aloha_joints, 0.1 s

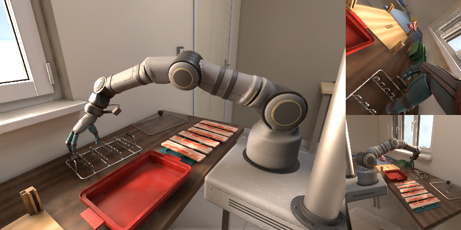R joints -30 62 -22 49 60 63 -91, 583 292 96, 7 0 -100, 7 100 0, 70, tips 13 -2 104, 18 80 105, 3 81 105. Torso joints 552. Base. Camera -16 537 410, 60 -73 -34, -78 -62 -3
[-0.516, 1.074, -0.389, 0.864, 1.049, 1.101, -1.592, 0.86, 0.013, -0.002, 0.104, 0.018, 0.080, 0.105, 0.003, 0.081, 0.105, 0.552, 0.000, 0.000, 0.000]

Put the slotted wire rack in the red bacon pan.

[-0.502, 1.067, -0.387, 0.879, 1.050, 1.106, -1.613, 0.87, 0.013, -0.002, 0.105, 0.018, 0.080, 0.105, 0.003, 0.081, 0.105, 0.552, 0.000, 0.000, 0.000]
